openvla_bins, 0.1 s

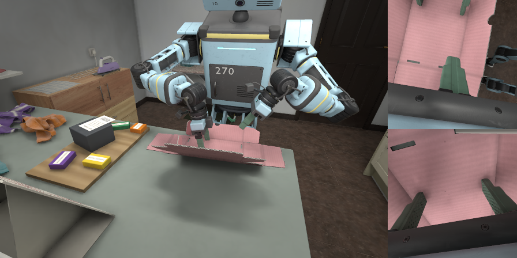R 44 60 785, 21 87 44, 22 -48 85, 90. L 189 -13 759, -53 69 49, 23 -44 87, 0. Base. Camera 1305, -1 -87 -49

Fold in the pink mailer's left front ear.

128 128 128 128 128 128 210 139 123 139 129 126 131 1 128 128 128
